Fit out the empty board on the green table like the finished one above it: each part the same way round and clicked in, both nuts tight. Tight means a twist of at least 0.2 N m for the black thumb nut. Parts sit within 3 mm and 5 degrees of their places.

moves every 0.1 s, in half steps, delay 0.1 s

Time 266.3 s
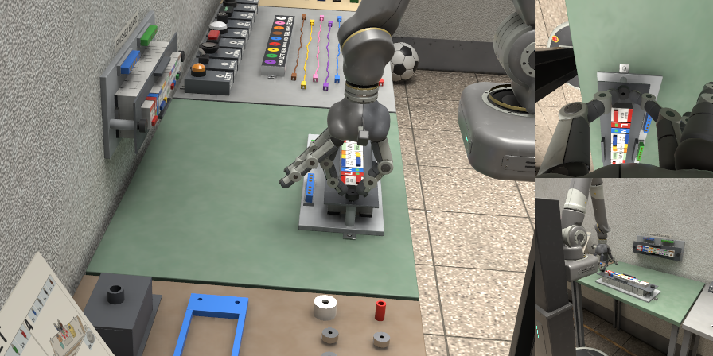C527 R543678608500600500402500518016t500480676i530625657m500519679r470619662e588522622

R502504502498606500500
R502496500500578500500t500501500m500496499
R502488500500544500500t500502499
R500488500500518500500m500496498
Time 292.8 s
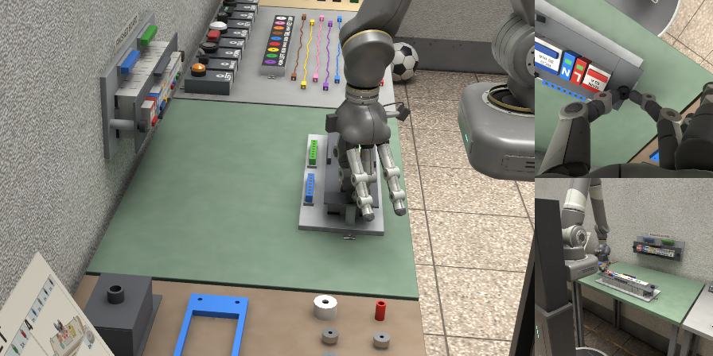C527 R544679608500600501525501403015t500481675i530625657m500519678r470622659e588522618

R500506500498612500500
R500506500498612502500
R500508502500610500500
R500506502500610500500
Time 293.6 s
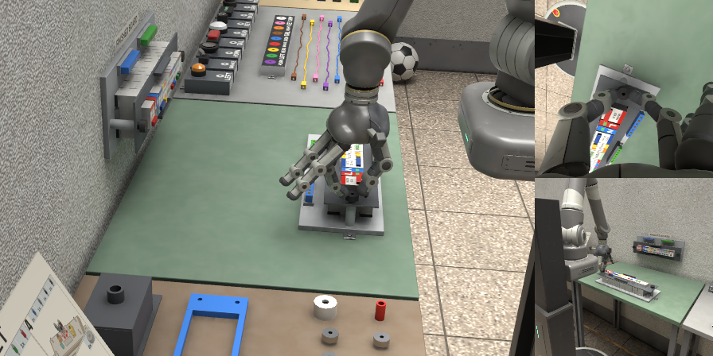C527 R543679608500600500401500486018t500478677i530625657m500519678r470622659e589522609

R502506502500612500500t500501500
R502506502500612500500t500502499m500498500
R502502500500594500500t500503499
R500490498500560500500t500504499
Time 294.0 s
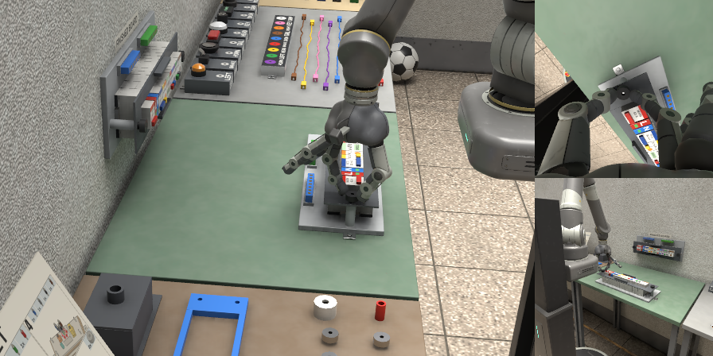C527 R543679609500600500424500565020t500476677i530625657m500520679r470622659e590523604

R500486500500530500500t500504498m500496498
Rm500496498
Rt500501499m500499499
R500500500m500501500
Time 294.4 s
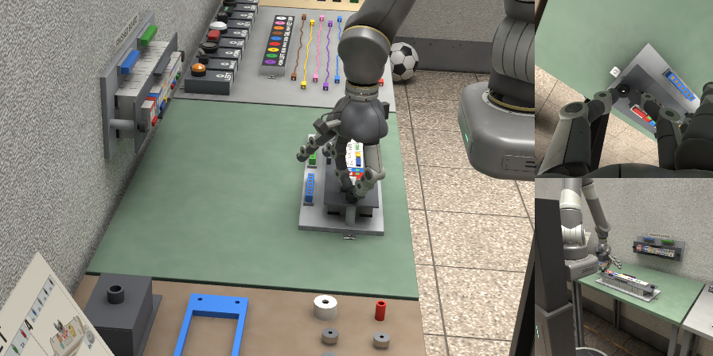C527 R544678609500600500445500584013t500480676i530625657m500517678r470622659e592523603

hold
R500500500500482500500t500492500m500509500
R500500500500444500500t500490500m500510500
R500498500500416500500
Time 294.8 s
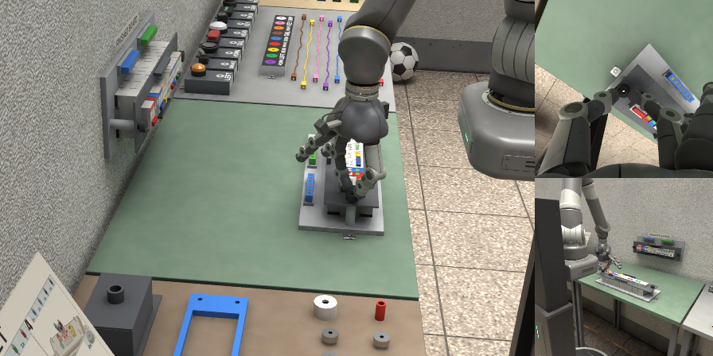C527 R544678608500600500441500581017t500479675i530625657m500519678r470622659e592523603

R500498500500408500500
R500500500500406500500
R500500500500406500500
R500502500500408500500
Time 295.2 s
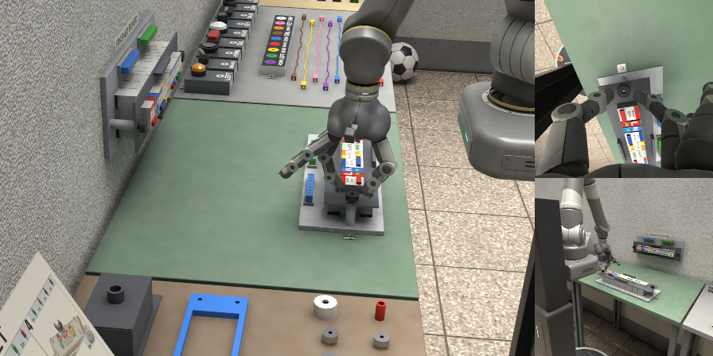C527 R543677608500600500403500524033t500471675i530625657m500527678r470622659e591522608

R500506500500408500500
R500512500500416500500e486504503
R500516500500434500500
R500514500500458500500
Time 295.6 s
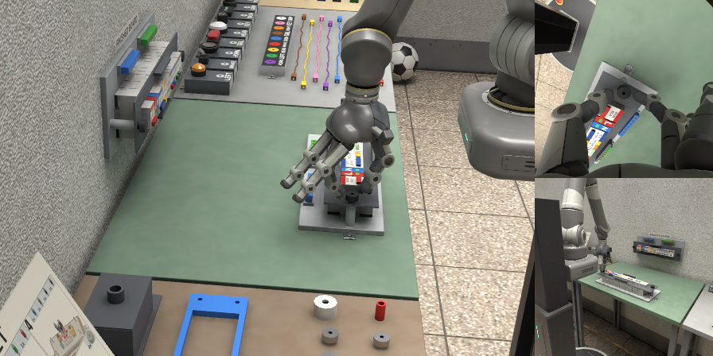C527 R543679608500600500410500456033t500471675i530625657m500527678r470622659e589522611

R500510500500482500500
Rt500504500m500496500r500502498
hold
Rt500504500m500496500
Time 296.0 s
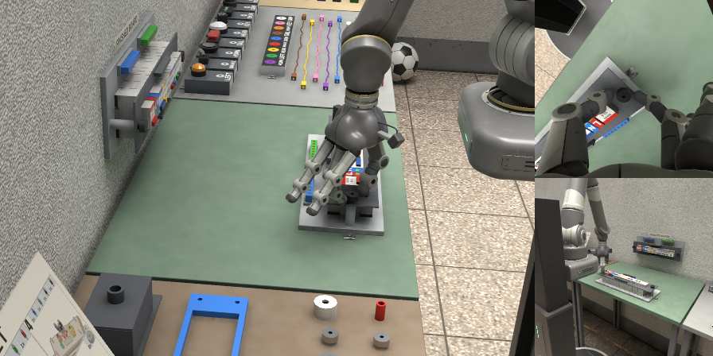C527 R543681608500600500421500439032t500471675i530625657m500526678r470622659e587523611

Rt500504500m500496500
Rt500504500m500496500
Rt500504500m500496500
Rt500499500m500499500
Rt500510497i500497503m500484494r500502499
Rt500522491i500493506m500467484r500498501
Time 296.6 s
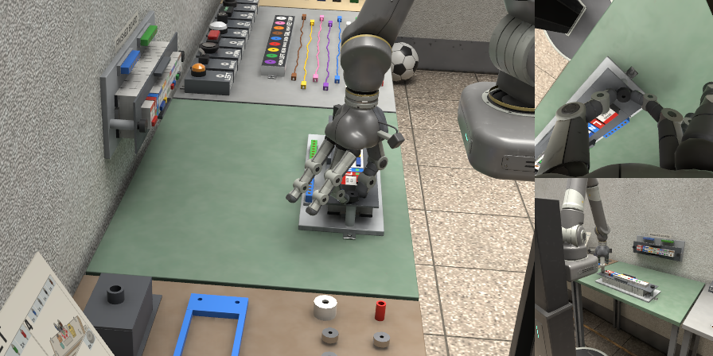C527 R543681608500600500420500440022t500476676i530625657m500521678r470621660e587523611

Rt500531485i500493506m500455473r500494505
R500500500500522500500i500492506r500492506
R500500500500568500500t500531485i500492506m500455473r500492506
R500498500500592500500i500492506r500492506
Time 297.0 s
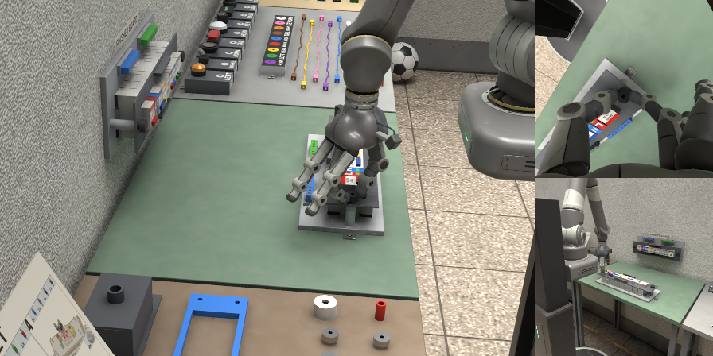C527 R543681608500600500408500461017t500478675i530615665m500519677r470614666e587523609

R500498500500580500500i500492505r500492505
R500500500500552500500i500492505r500492505
R500500500500522500500i500492505r500494504
R500498500500506500500i500492505r500493504
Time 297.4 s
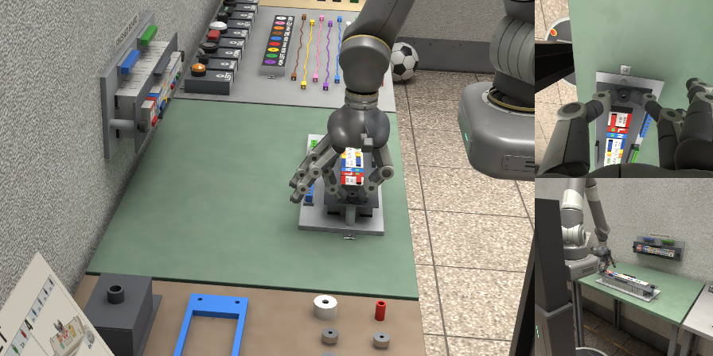C527 R543681608500600500400500501017t500478675i530606671m500519677r470606671e587523607

hold
Ri500496502r500498501
R500500500500510500500r500498501
R500500500500530500500
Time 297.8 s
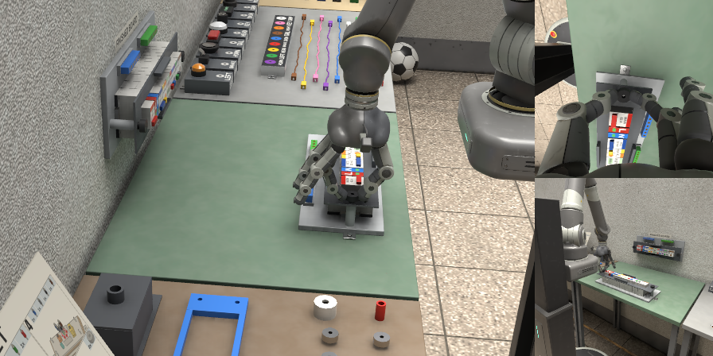C527 R543681608500600500400500503017t500478675i530599675m500519677r470601674e587523607

R500498500500542500500i500498501
R500498500500538500500
R500500500500524500500
R500500500500512500500
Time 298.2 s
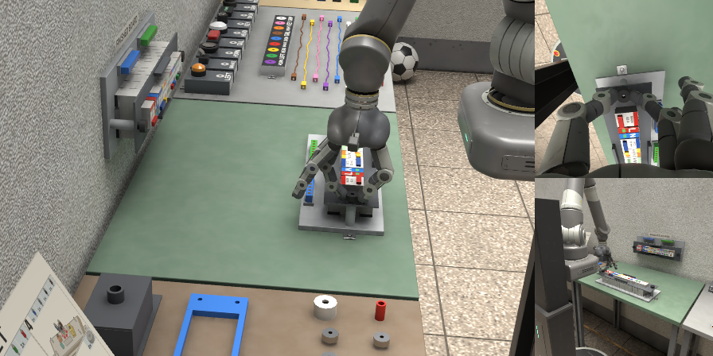C527 R543681608499600500404499528017t500478675i530597676m500519677r470599675e588524605

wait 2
Rt500518493m500473488r500499500
Rt500502499m500497499r500499500
Rt500499500m500501500r500501500
Rt500498500m500502500r500501500
Rt500497500m500502500
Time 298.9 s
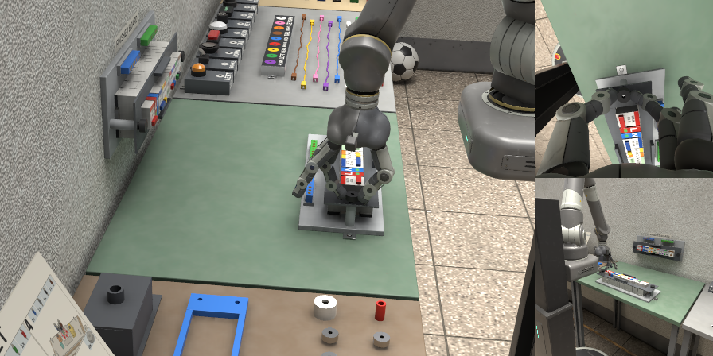C527 R543681608499600500405499530021t500477675i530597676m500521678r470599675e588524605

Rt500494500i500506497m500506500r500505497
Rt500493500i500516491m500506500r500513492
Rt500493500i500521487r500519487
Rt500494500i500517488r500517488
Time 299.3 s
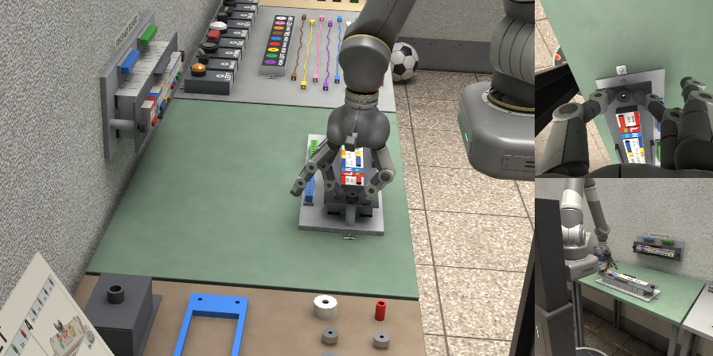C527 R543681608499600500405499531030t500472675i530604672m500526678r470605672e588524605

Rt500495501i500510492r500512491
Ri500507493r500507494
Rt500498501
Ri500505496r500502498
